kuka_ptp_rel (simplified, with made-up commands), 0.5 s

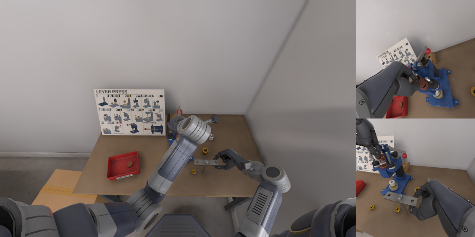R joints 64 -15 -25 111 44 -86 -23, 373 -182 136, 2 64 -77, 100 -3 -1, 10, tips 17 30 124, 17 64 125, 6 45 62, -10 43 56, -22 42 51. L joints -46 31 2 93 -41 -102 52, 476 -11 235, 8 4 -100, -91 -41 -9, 0, tips 15 -42 124, 18 -55 126, 6 -45 63, -10 -41 57, -21 -41 51. Torso joints 653. Base. Head 0 49. Camera 111 -1 752, 66 0 -75, 0 -100 0

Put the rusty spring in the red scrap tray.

R: GRIP(0.0)
R: SET_index({index_x 0.3, index_y 0.6, index_z 1.0})
L: PTP_REL {A1 0.31, A2 -0.13, A3 -0.06, A4 2.81, A5 -0.25, A6 -1.90, A7 -1.94}
L: SET_middle({middle_x 0.0, middle_y -0.9, middle_z -0.5})
L: SET_ring({ring_x -0.1, ring_y -1.0, ring_z -0.9})
L: SET_little({little_x -0.5, little_y -1.3, little_z -1.2})
